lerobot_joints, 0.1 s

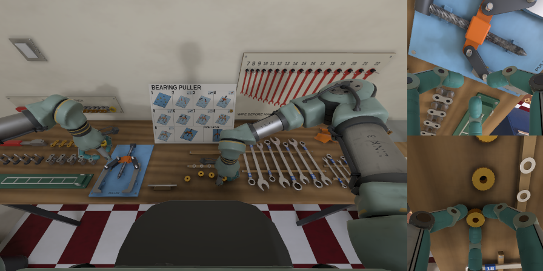R joints 98 23 -120 122 -120 75 -65, 389 -85 16, 0 0 -100, 81 -59 0, 26, tips 0 -21 147, 18 10 147, -18 11 146. L joints 97 70 -104 104 -119 97 -121, 454 421 85, 0 -1 -100, -57 -82 1, 33, tips 0 25 133, 21 -12 133, -21 -12 133. Torso joints 330. Base. Head 0 46. Camera 121 2 566, 69 0 -73, 0 -100 0
{"right_j1.pos": 97.7, "right_j2.pos": 22.9, "right_j3.pos": -120.2, "right_j4.pos": 122.2, "right_j5.pos": -120.5, "right_j6.pos": 74.6, "right_j7.pos": -64.9, "right_grip.pos": 18, "right_thumb_x.pos": 0.0, "right_thumb_y.pos": -20.7, "right_thumb_z.pos": 146.7, "right_index_x.pos": 17.8, "right_index_y.pos": 10.4, "right_index_z.pos": 147.0, "right_middle_x.pos": -18.4, "right_middle_y.pos": 10.9, "right_middle_z.pos": 146.3, "left_j1.pos": 97.1, "left_j2.pos": 69.8, "left_j3.pos": -104.4, "left_j4.pos": 104.1, "left_j5.pos": -119.3, "left_j6.pos": 97.4, "left_j7.pos": -120.7, "left_grip.pos": 23, "left_thumb_x.pos": 0.0, "left_thumb_y.pos": 24.7, "left_thumb_z.pos": 132.8, "left_index_x.pos": 21.2, "left_index_y.pos": -12.3, "left_index_z.pos": 132.8, "left_middle_x.pos": -21.4, "left_middle_y.pos": -12.2, "left_middle_z.pos": 133.1, "t1.pos": 329.8, "forward.pos": 0.0, "left.pos": 0.0, "turn_left.pos": 0.0, "pan.pos": 0.1, "tilt.pos": 45.8}

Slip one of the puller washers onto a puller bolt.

{"right_j1.pos": 97.7, "right_j2.pos": 22.9, "right_j3.pos": -120.2, "right_j4.pos": 122.2, "right_j5.pos": -120.5, "right_j6.pos": 74.6, "right_j7.pos": -64.9, "right_grip.pos": 5, "right_thumb_x.pos": 0.0, "right_thumb_y.pos": -15.1, "right_thumb_z.pos": 146.7, "right_index_x.pos": 14.3, "right_index_y.pos": 8.2, "right_index_z.pos": 147.0, "right_middle_x.pos": -15.3, "right_middle_y.pos": 9.4, "right_middle_z.pos": 146.4, "left_j1.pos": 97.1, "left_j2.pos": 69.8, "left_j3.pos": -104.4, "left_j4.pos": 104.2, "left_j5.pos": -119.3, "left_j6.pos": 97.4, "left_j7.pos": -120.7, "left_grip.pos": 23, "left_thumb_x.pos": 0.0, "left_thumb_y.pos": 24.5, "left_thumb_z.pos": 132.4, "left_index_x.pos": 21.7, "left_index_y.pos": -12.2, "left_index_z.pos": 132.4, "left_middle_x.pos": -21.3, "left_middle_y.pos": -12.1, "left_middle_z.pos": 133.1, "t1.pos": 329.8, "forward.pos": 0.0, "left.pos": 0.0, "turn_left.pos": 0.0, "pan.pos": 0.1, "tilt.pos": 45.8}
